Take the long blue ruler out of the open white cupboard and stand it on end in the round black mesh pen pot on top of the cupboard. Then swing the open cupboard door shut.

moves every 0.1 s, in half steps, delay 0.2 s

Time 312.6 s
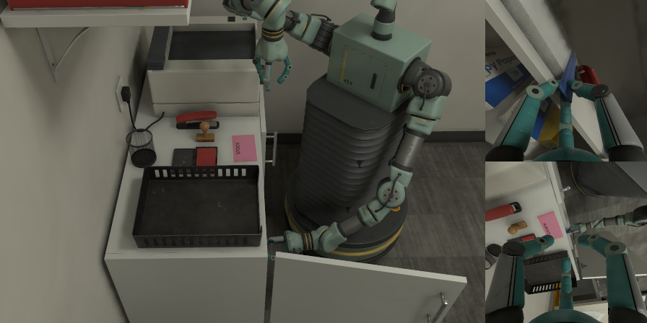C547 R517706531500600500572500430044t500470646i526515647m474515647e495672593 L512850479401512492488401499000t500509646i506496646m495496646e621796499

R527492471490496509500 L527444499499500504500
R532492462487494513500 L535424495497502503500
R535492459486494514500 L545406490495506493500
R535490459486494514500 L551392483491512482500
R535490459486494514500 L555382478487516471500
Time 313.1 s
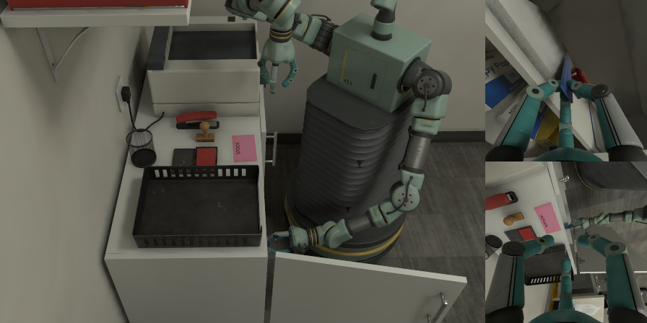C547 R521706526494600494574500432044t500470646i526515647m474515647e497671590 L516840478401510492490401500000t500508646i505496645m496496646e631796495

R535488459486492514500 L556376476484518466500
R535488461486494514500 L556378476485518462500e564404408
R534486466486494514500 L555380478484518460500e545380397
R531486472487494515500 L553382477485518459500e529356394
R532484474487494518500 L553384477485518459500
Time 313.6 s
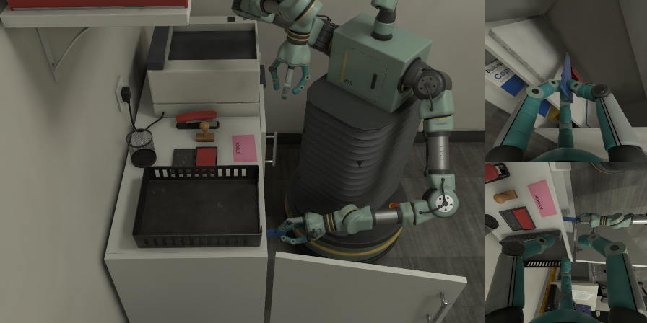C547 R528704516484597483577501436044t500470646i526515647m474515647e502669583 L528816473405533501468406512000t500508646i505496645m496496646e652784479

R531482479489496519500 L555384475486518457500
R531482482489496519500 L555384475486518457500
R530482486490496518500 L553380477486518457500
R529482487490496518500 L552376478486518457500
R528480492492498519500 L551374480488518459500
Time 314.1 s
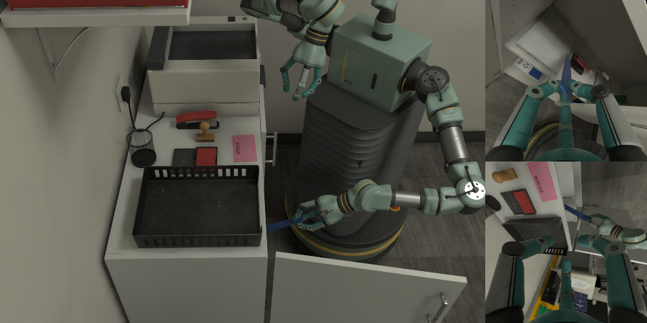C547 R535700509472592474578507438044t500470646i526515647m474515647e509665578 L541791467421561506443423529000t500508646i505496645m496496646e657753460

R526480493491498521500 L548372483489516460500
R528480495493498520500 L544368487491514464500
R525480495493498520500 L539366494493512468500
R525478498493498520500 L531364503498510475500
R524478499493498520500 L524362512502506478500
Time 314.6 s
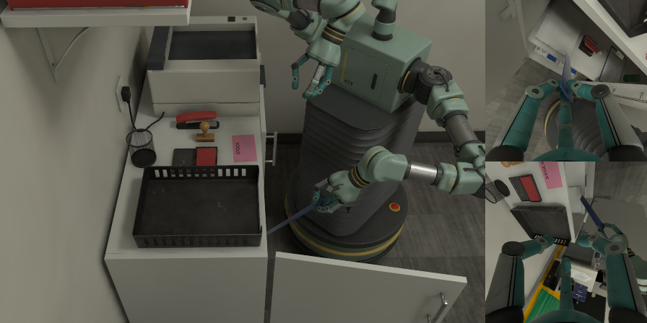C547 R541696507459585468578515439044t500470646i526515647m474515647e516660575 L553765463443582508428445543000t500508646i505496645m496496646e656727454

R526478501493498520500 L515362520507504485500
R524480499493500520500 L509362526509502492500
R524478499493498520500 L504366532511500496500
R524478499493498520500 L498366537510500498500
R524480499493498520500 L488368542508504496500
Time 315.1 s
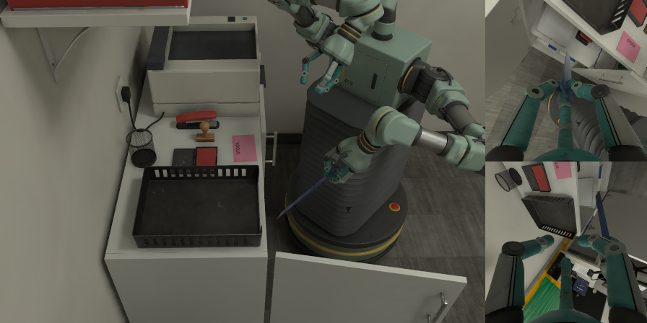C547 R546692505446576464575525439044t500470646i526515647m474515647e525654574 L558735466454588513424453545000t500508646i505496645m496496646e652707454

R521480499493500520500 L479370545505508497500
R520482498493500520500 L470374548501512496500
R518482497493500520500 L462378549498516496500
R514488493493498520500 L454380553494518495500
R508492491495498519500 L450384554492520494500
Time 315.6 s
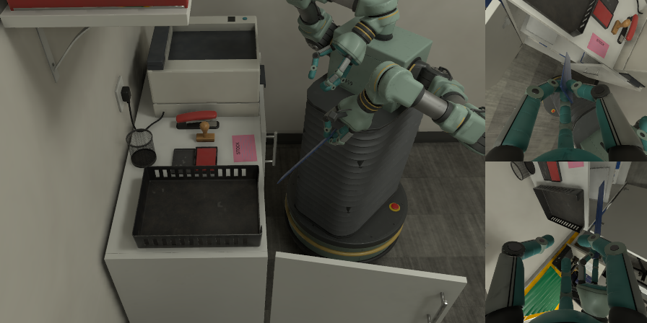C547 R550688504435565460571533438044t500470646i526515647m474515647e535649574 L554707475457588519425453546000t500508646i505496645m496496646e642691458

R495502488496498515500 L452394551492520494500
R485510487 L457410545492518494500
R479514488 L467432533494514498500
R482512490 L477450525496510499500
R488508495 L487470515
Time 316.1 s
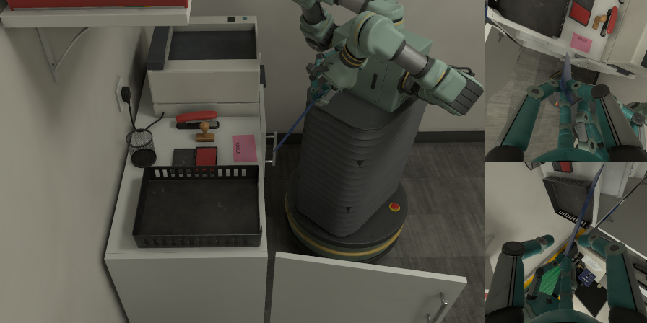C547 R550688501429556458568539438044t500470646i526515647m474515647e540647573 L544684485464591521430459559000t500508646i505496645m496496646e625670471

L495484509498502499500
hold
hold
hold
hold
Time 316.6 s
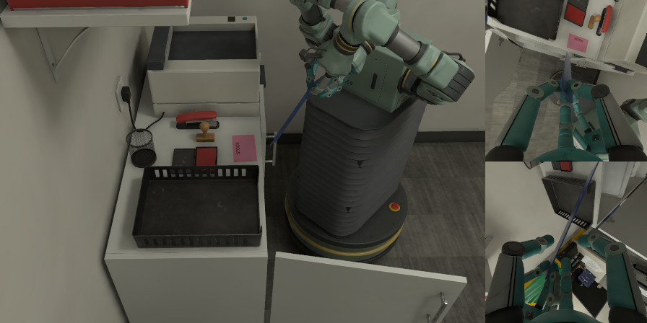C547 R548689500429556457568539438044t500470646i526515647m474515647e538649571 L542679487466592520432461562000t500508646i505496645m496496646e620665477

hold
R499496504 L501498506
L499498507
hold
L499498504
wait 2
R491504498t500504500i496498500m504498500
R480512493
R464524483t500505500i496498500m504498500
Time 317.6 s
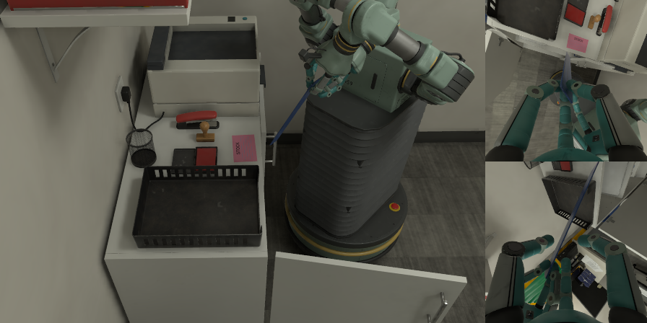C547 R548689500429556457568539438044t500470646i526515647m474515647e538649572 L542679488466592520432461562000t500508646i505496645m496496646e620665477

R458530478t500504500i496497500m504497500
R458532478t500504500i496497500m504497500
R464526481t500504500i496497500m504497500
R472520487t500504500i495498500m505498500
R481512492t500504500i495498500m505498500
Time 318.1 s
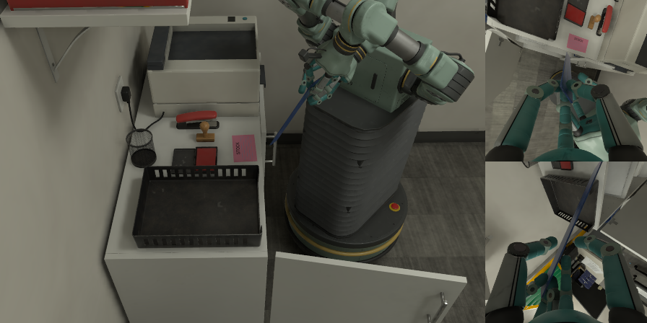C547 R541694496429556458568539438031t500476646i520511647m480511647e533653569 L542679487466592520432461562000t500508646i505496645m496496646e620665477

R490506497t500504500i495498500m505498500
Rt500504500i495497500m505497500
Rt500504500i496497500m504497500
Rt500504500i495497500m505497500
Rt500504500i495497500m505497500
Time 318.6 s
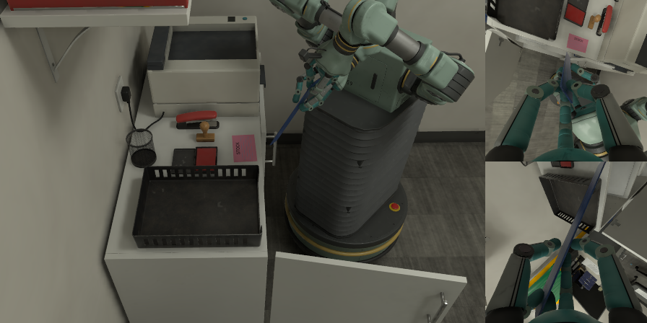C547 R537698493429556457568539438017t500483646i514508647m486508647e530655568 L542679488466592520432461562000t500508646i505496645m496496646e620665477

Rt500504501i495497500m505497500
Rt500505500i495497499m505497499
Rt500505500i497498499m505497499
Rt500511493i486491490m514491490
Rt500521486i473484477m527484477
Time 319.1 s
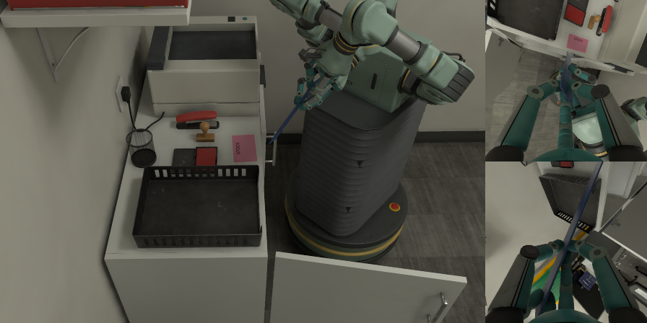C547 R537698493429556457568539438004t500488647i507505647m493505647e530656568 L542679488466592520432461562000t500508646i505496645m496496646e620665477

Rt500529478i465479464m534479464
Ri466480466m533480466
hold
Lt500477485i474516477m527517476
Lt500492496i490506494m510506494
Lt500501500i501500500m499500500
Lt500502500i502499500m498499500
Lt500502499i502499499m498499499
Lt500503499i503498499m497498499
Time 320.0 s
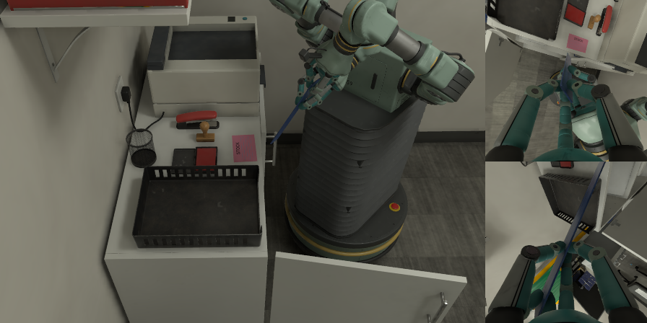C547 R537698493429556458568539438000t500491645i505504645m495503645e530656568 L542679487466592520432461562001t500510647i506495646m495495647e620665477

Lt500508500i506497500m492496500
Li507497501m490496500
Lt500504501m493498501
hold
L502496504t500499500
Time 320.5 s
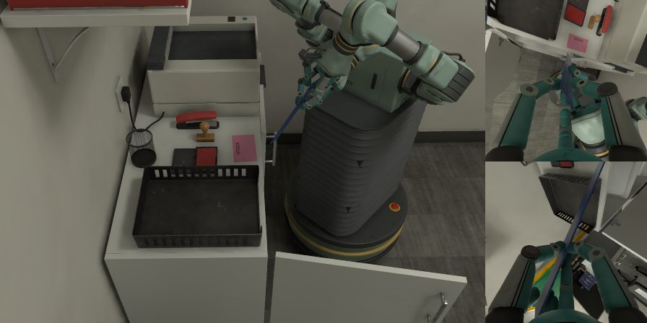C547 R537698493429556457568539438000t500491645i505504645m495504645e530656568 L542679488466592520432461562016t500518646i512492646m487491646e620665477

L506484499
R499494507 L513466497
R497474519497504500500 L519446493
R489454532496508499500 L525432492
R452446536493514499500 L526432491
